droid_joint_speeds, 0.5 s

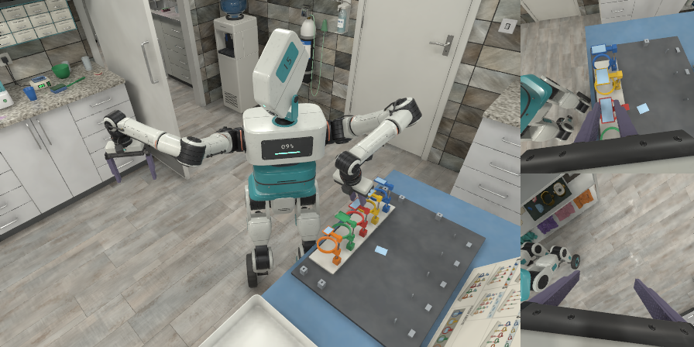R joints 117 16 67 97 62 100 59, 171 -604 234, 0 0 -100, 0 -100 0, 128. L joints 135 32 -124 106 -53 101 9, 353 237 182, -26 34 -91, 76 65 3, 32. Torso joints 327. Base. Camera 1226 -157 1079, -77 3 -64, 8 100 -5

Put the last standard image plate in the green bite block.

[0.00, 0.00, 0.00, 0.00, 0.00, 0.00, 0.00, 0.00, -0.08, 0.00, -0.10, -0.50, -0.12, 0.17, -0.33, 0.57, -0.001, 0.000, 0.000, 0.000]
